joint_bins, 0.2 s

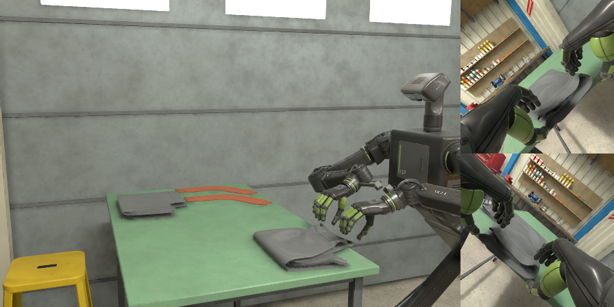R joints 57 24 -76 128 5 -91 72, 444 11 863, 39 11 -91, 89 23 40, 44, tips 15 18 124, 21 76 125, 4 76 125, -13 77 122, -28 79 109. L joints 63 63 -81 140 11 -66 77, 442 158 865, 40 -10 -91, -89 21 -42, 43, tips 15 -18 124, 21 -76 125, 4 -76 125, -13 -77 122, -28 -79 110. Torso joints 323. Base. Camera 1186 1317 1329, -28 -95 -16, -96 28 0

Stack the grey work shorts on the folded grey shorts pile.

132 126 135 130 143 121 125 132 128 127 128 128 130 128 128 130 128 128 129 128 128 130 128 136 132 132 130 150 127 122 131 128 130 128 128 126 128 128 126 128 128 126 128 128 126 128 128 128 128 128
